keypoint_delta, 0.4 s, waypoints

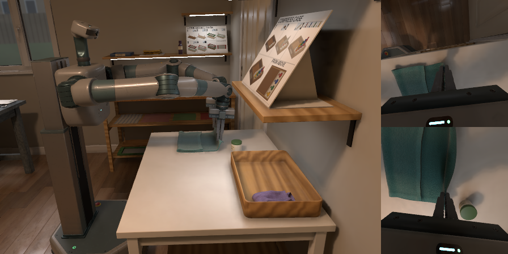R 136 542 1342, -8 100 -1, 100 8 -1, 4. L 131 541 1547, -9 100 0, 100 9 0, 4. Base. Camera 594, -1 33 94, 100 3 0

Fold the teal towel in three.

R395441499554504502545495502 L397441501545495498554503498 B500500500
